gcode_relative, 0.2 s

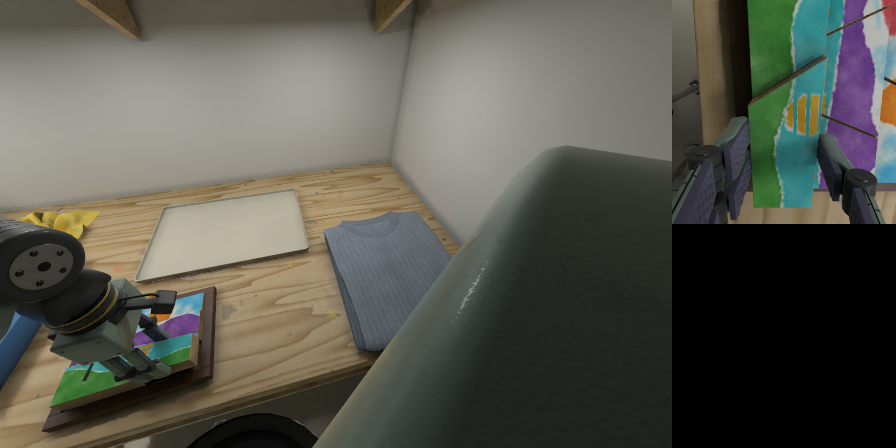R 525 38 66, 0 0 -100, 87 -49 0, 47. Base. Camera 212 -61 489, 49 -53 -69, -73 -68 0

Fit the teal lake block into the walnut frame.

G91 G1 X0.9 Y0.3 Z-5.5 A0.0 B0.0 C0.0 S38.1
